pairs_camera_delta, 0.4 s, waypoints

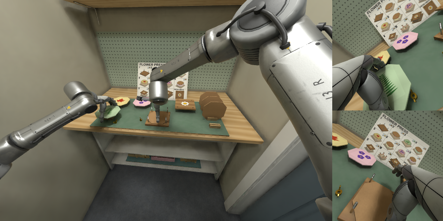R -41 6 668, -5 73 68, 15 -67 73, 104, tips 6 -37 117, 25 140 115, 7 139 116, -11 140 111. L -345 14 685, 1 77 64, -10 63 -77, 104, tips 7 22 128, 26 -124 128, 7 -124 128, -11 -127 123. Base. Head 1 34. Camera 455, 0 -83 -56

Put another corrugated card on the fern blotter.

R: position x=+51 y=+2 z=-30 rotation rx=+10.1 ry=+4.2 rz=+13.3 thumb thumb_x=+0 thumb_y=-1 thumb_z=-2 index index_x=+0 index_y=+0 index_z=+1 middle middle_x=+0 middle_y=+0 middle_z=+0 ring ring_x=+0 ring_y=-1 ring_z=+0 | L: position x=+71 y=-32 z=-71 rotation rx=-0.1 ry=+0.1 rz=+0.1 thumb thumb_x=-2 thumb_y=-6 thumb_z=+2 index index_x=-1 index_y=+4 index_z=+2 middle middle_x=+0 middle_y=+2 middle_z=+0 ring ring_x=+0 ring_y=+1 ring_z=+0 | base forward=+0 left=+0 turn_left=+0.0
